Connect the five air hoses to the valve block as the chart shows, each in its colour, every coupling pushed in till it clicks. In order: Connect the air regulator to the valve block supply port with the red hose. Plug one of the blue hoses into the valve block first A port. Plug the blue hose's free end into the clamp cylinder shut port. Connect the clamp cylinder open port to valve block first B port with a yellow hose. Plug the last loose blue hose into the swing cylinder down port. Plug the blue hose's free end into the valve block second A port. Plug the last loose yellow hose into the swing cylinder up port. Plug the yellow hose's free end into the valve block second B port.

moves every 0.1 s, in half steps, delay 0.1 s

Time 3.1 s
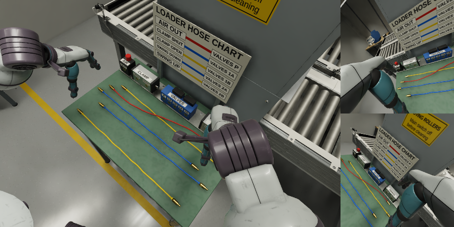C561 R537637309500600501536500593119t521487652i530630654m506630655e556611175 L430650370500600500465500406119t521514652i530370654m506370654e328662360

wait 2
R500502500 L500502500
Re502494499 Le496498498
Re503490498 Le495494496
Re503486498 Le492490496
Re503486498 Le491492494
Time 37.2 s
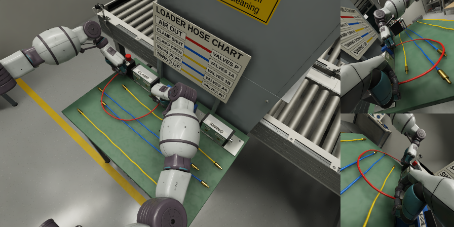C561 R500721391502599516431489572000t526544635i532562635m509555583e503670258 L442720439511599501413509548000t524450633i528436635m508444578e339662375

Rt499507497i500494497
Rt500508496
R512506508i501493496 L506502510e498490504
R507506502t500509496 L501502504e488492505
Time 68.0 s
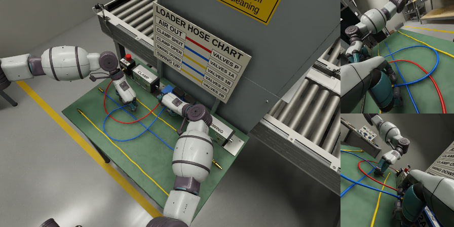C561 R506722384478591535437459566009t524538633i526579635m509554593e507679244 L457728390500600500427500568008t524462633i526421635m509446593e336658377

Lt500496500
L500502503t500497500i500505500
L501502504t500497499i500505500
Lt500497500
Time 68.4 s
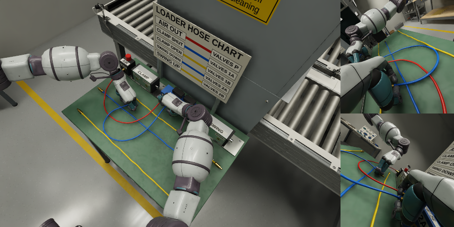C561 R506722384478591535437459566009t524538633i526579635m509554593e507679244 L457728391500600500427500568001t524458634i527427635m509446593e336658377

Lt500497500i500504501
Lt500496500i500504500
Lt500496499i500500501
Lt500495500i500499500
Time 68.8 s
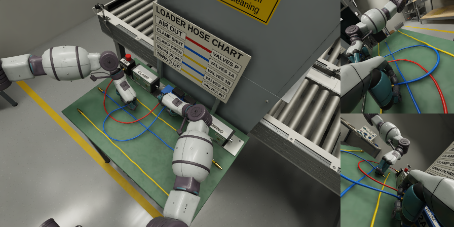C561 R506722384478591535437459566009t524538633i526579635m509554593e507679244 L457728391500600500427500568000t524455634i527431636m509446593e337658377

hold
L500500500t500495499
L500482500t500497498i500504499
L500460500500498497500t501490494i502511495m500500497
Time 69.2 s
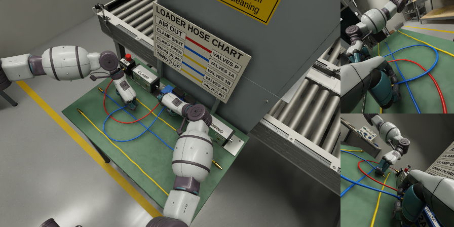C561 R506722384478591535437459566009t524538633i526579635m509554593e507679244 L457728391500600500427500568000t524452634i527429636m509446593e337658377

L503430503500494494500t502487492i503515492m500501496
L502412506501490492500t502490495i502510495m500500496e474464509
L508400512502488487500t501492496i501507497m500500496e471458509
L515406521501486486500t501491495i501507496m500500496e480468507
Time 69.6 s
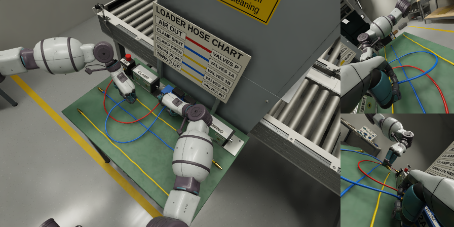C561 R506722384478591535437459566009t524538633i526579635m509554593e507679244 L458712392505600501423503564000t524451633i528433634m509446589e333653378

L529442538501486486500t501492496m500500496e503488503
L540492550501488489500t501491495i501508496m500500496e523506499
L539540546501492492500t502489494i502510495m500500496e532522494
L528572534500496494500t502487493i502511494m500500496e530534493
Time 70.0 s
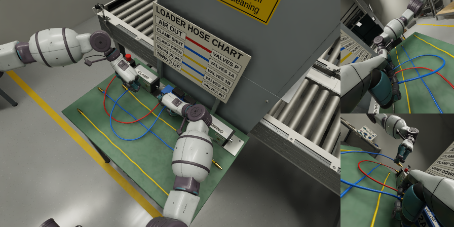C561 R506722384478591535437459566009t524538633i526579635m509554593e507679244 L465703401514599503418510556000t524451633i528433635m509446583e333649379

L519574523t502485492i503513492
L514560517t502484490i503514491m500499498
L510540512t503482489i504516490m500499498
L506530508t503485491i503514492m500498498
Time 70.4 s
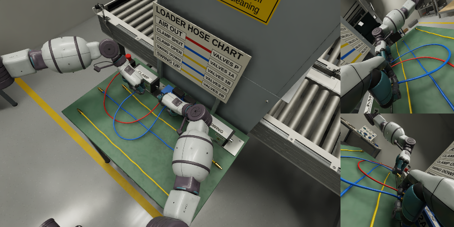C561 R506722384478591535437459566009t524538633i526579635m509554593e507679244 L469716405515599503418511556000t524449632i528434634m509446580e339656377

L504516505t502487493i502512494
Lt502490495i502508496m500499498
Lt501493496i501506497m500500499
hold
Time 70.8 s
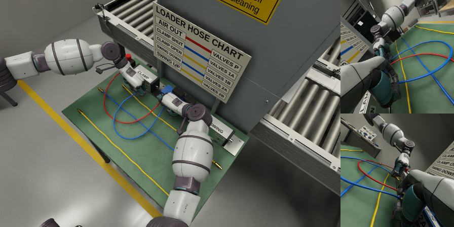C561 R506722384478591535437459566009t524538633i526579635m509554593e507679244 L470720406515599503418511556000t525449633i530434634m509444578e341658377

Lm500500501
Lt501492496
hold
hold
hold
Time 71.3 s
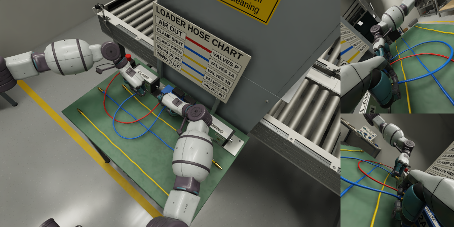C561 R506722384478591535437459566009t524538633i526579635m509554593e507679244 L470720406515599503418511556000t525449633i529434634m509444578e341658377

hold
hold
hold
hold
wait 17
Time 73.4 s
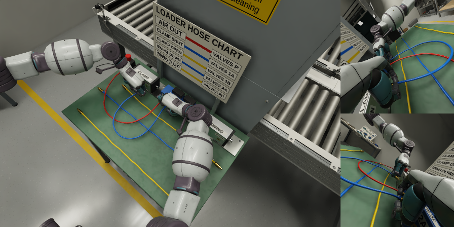C561 R506722384478591535437459566009t524538633i526579635m509554593e507679244 L470720406515599503418511556000t525449633i529434634m509444578e341658377

hold
hold
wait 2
Li500508496
L501500502500496500500
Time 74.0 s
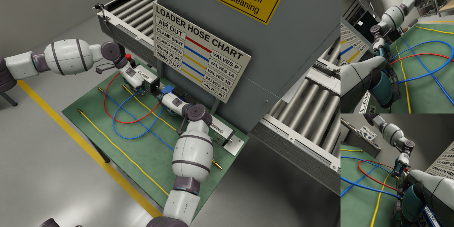C561 R506722384478591535437459566009t524538633i526579635m509554593e507679244 L470720406515599503418511556000t525449633i529434635m509444578e341658377

L501502504500490500500
L502504506502486499500
L504504507502488499500
L504502505500492500500
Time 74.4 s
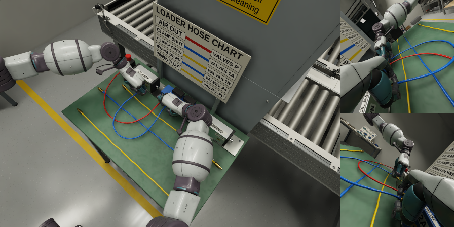C561 R506722384478591535437459566009t524538633i526579635m509554593e507679244 L470720407515599505414511550000t524450633i528434635m509444578e340658377

hold
hold
L500500500
hold
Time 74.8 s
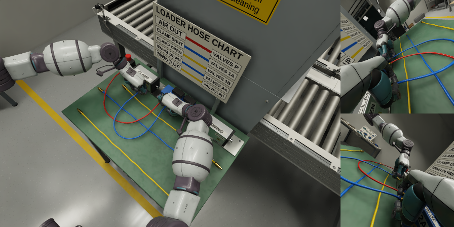C561 R506722384478591535437459566009t524538633i526579635m509554593e507679244 L470720408515599505413511547000t524450633i528434635m509444578e340658377

hold
L503500503
L504500505
L505500506
L505500506
L505498506
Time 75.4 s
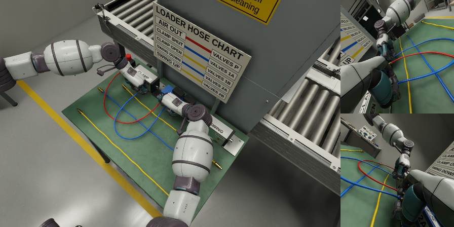C561 R506722384478591535437459566009t524538633i526579635m509554593e507679244 L471721409515599505413511547000t524450633i528434635m509444578e341659377

L505498506503500500500
L505498509t502490495i502509495
L506500510500500500500t502488494i502510494
Lt502486493i502512493
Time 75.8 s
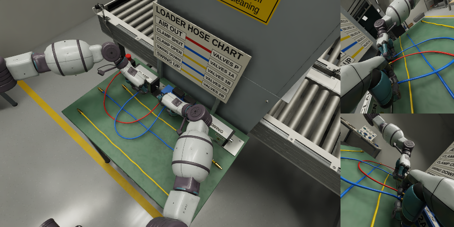C561 R506722384478591535437459566009t524538633i526579635m509554593e507679244 L472720409515599506413510548000t524450633i528434635m509444578e342658377

Lt503485492i503514492
Lt502483490i502515490
Lt502482490i501516490
hold
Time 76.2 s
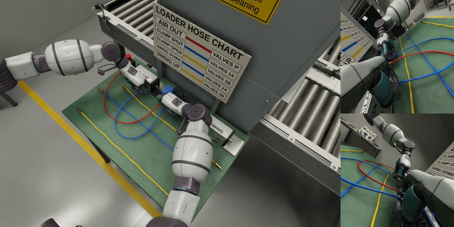C561 R506722384478591535437459566009t524538633i526579635m509554593e507679244 L472720409515599506413511548000t525449633i528435634m509444578e342659376

hold
L501500504t503482490
L497500500e494492502
L493502495
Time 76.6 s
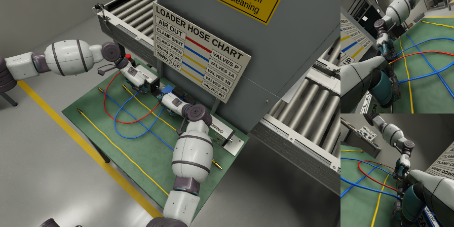C561 R506722384478591535437459566009t524538633i526579635m509554593e507679244 L472720409515599506413510548000t524449633i528435634m509444578e341659377

L489500491
L491500489t503486492i503513492
L494498492t502490495i502509495m500500499
L496500495t501492496i501507496
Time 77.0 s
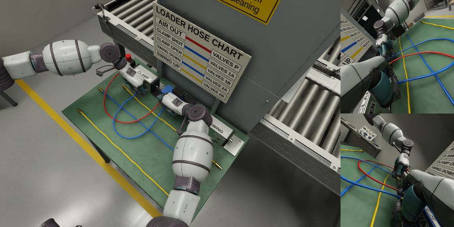C561 R506722384478591535437459566009t524538633i526579635m509554593e507679244 L470720408515599506413510548000t524449633i528435635m509444578e339658377

hold
hold
Lm500500501
hold
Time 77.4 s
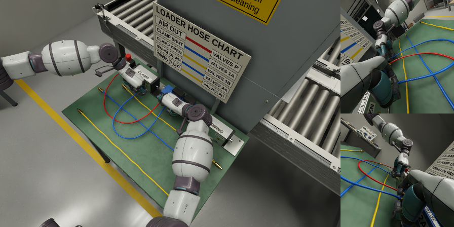C561 R506722384478591535437459566009t524538633i526579635m509554593e507679244 L469720407515599506413511548000t524449633i528434635m509444578e338658377

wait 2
L503500503500510500500
L505500509498518501500
L505500506498514501500t502491495i502508495
Lt502489494i502510494
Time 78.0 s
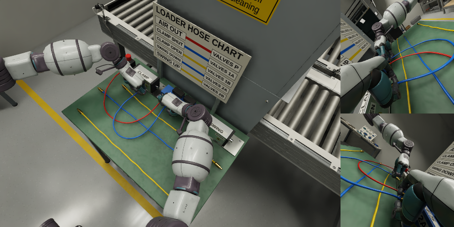C561 R506722384478591535437459566009t524538633i526579635m509554593e507679244 L470720408515599505415511552000t524449633i528434635m509444578e341658377

Lt502490495i502509495
Lt501492496i501507496
hold
hold
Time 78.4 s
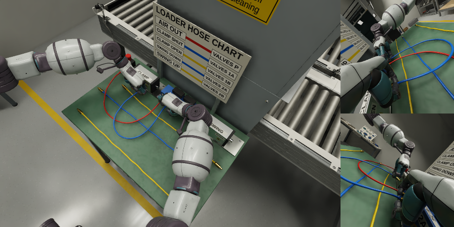C561 R506722384478591535437459566009t524538633i526579635m509554593e507679244 L470720408515599504417510555000t524449633i528434635m509444578e343658376

hold
L503500503
L504498505
L505498506
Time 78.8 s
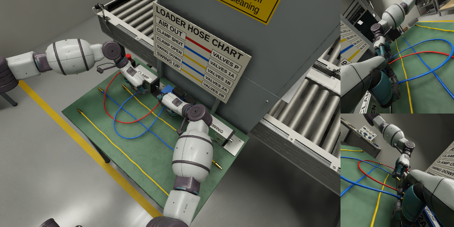C561 R506722384478591535437459566009t524538633i526579635m509554593e507679244 L470721408515599504417510555000t524449633i528434635m509444578e343658376

L505500506
L505500506
L504500507
L502498506
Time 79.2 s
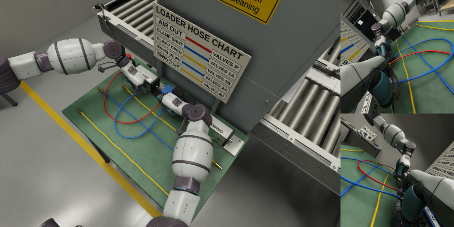C561 R506722384478591535437459566009t524538633i526579635m509554593e507679244 L471720409515599504417510555000t524449633i528434635m509444578e345658376

L504500505
L504500505t502490495i502509495
Lt502488494i502511494
Lt502487493i502513493
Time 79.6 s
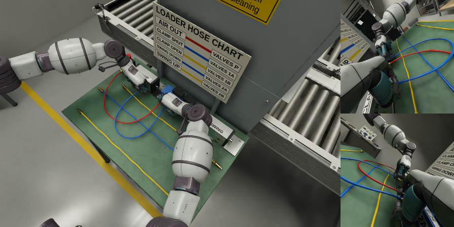C561 R506722384478591535437459566009t524538633i526579635m509554593e507679244 L472720410515599504417510556000t524449633i528434635m509444578e346659376

Lt503485491i503514491
L503500503t503482489i503517489
L510500502t502485492i501513492
L517500504
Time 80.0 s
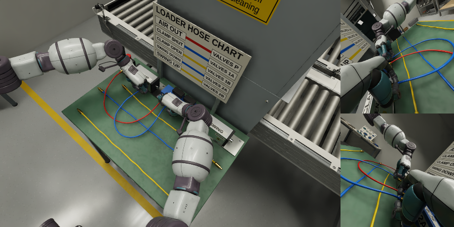C561 R506722384478591535437459566009t524538633i526579635m509554593e507679244 L472720410515599504417510555000t525449633i529435635m509444578e346658376

L519500510t503484491i503515491
L517500514t503482489i504516489
L515498518
L514500517
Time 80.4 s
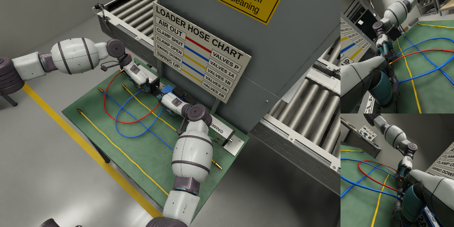C561 R506722384478591535437459566009t524538633i526579635m509554593e507679244 L474720411515599504417510555000t524449633i528435635m509444578e349659376

hold
hold
hold
L508500509e504490502
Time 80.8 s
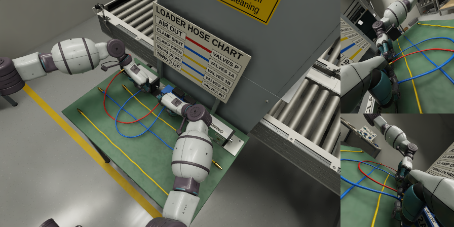C561 R506721383478591535437459566009t524538633i526579635m509554593e507679244 L474720412515599504418510556000t525449632i528435634m509444578e350659375

L503500503e497490503
L501500502i503516491
L500500500
L500500497
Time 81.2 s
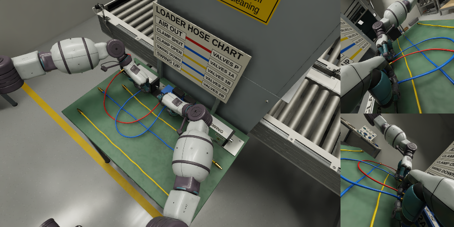C561 R506722384478591535437459566009t524538633i526579635m509554593e507679244 L474720411515599504417510555000t524449633i528435634m509444578e349658376

L500500497i503516490
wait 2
Lt503484491i503513491m500501501
Lt501495495i501503496m500501506
Lt500508501i499491500m500501510
Lt500513502i498487501m500501512
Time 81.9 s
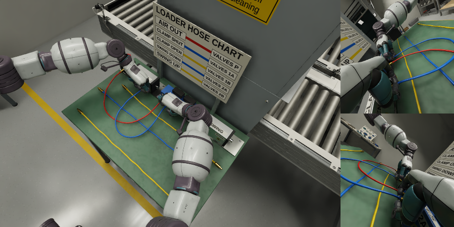C561 R506722384478591535437459566009t524538633i526579635m509554593e507679244 L474720411515599504417510555000t524449633i528435634m509444579e348658376

Lt500514502i498487501
Lt501509500i499493501m500501504
Lt500502499i500498500m500500502
Li500501500
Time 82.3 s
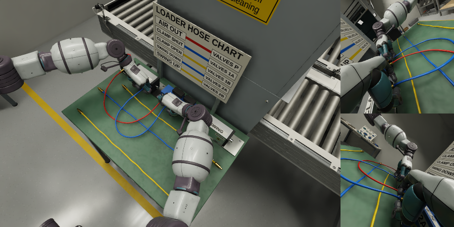C561 R506722384478591535437459566009t524538633i526579635m509554593e507679244 L474720411515599504417510555010t524464634i526420635m509446592e348658376

hold
Lt500499500
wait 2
R502478490 L497484500
R506454479500502500500 L493468498500498500500
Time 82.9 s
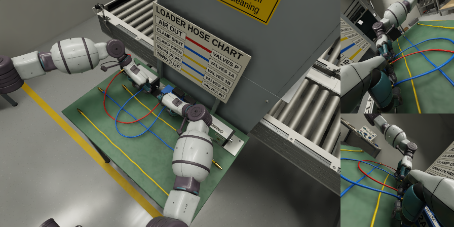C561 R506722384478591535437459566009t524538633i526579635m509554593e507679244 L474720411515599504417510555008t524462633i526421635m509446593e348658376

R508432467499506498500 L492458494500490500500
R509426455497510500500 L491462489497480500500
R526440444494520502500e543474424 L491466492496474501500
R543466440490530503500 L495472494497472503500
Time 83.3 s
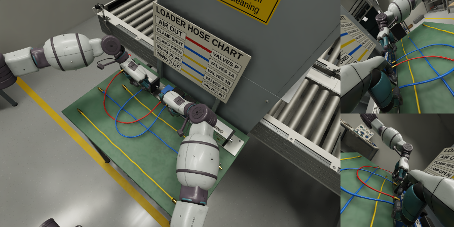C561 R509707376480592535442460571009t524538633i526579635m509554593e513675235 L472712410514599504412511546008t524462633i526421635m509446593e343655377

R550484442488534505500 L496476495497472503500
R549492446490534503500 L493478495497472503500e467474507
R547492450490536503500 L487482500498472501500e464472507
R544492453490536503500 L483484501497472500500
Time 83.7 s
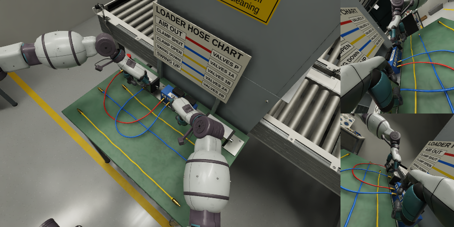C561 R519704363487594532463466586009t524538633i526579635m509554593e521670217 L471707409511599505404509526008t524462633i526421635m509446593e336650379

R542492457488534502500 L480490504496472501500
R542494457488534502500 L481492506497472503500
R542494457488536502500 L481498508497472503500
R540496458488536502500e514470454 L482502507497472503500
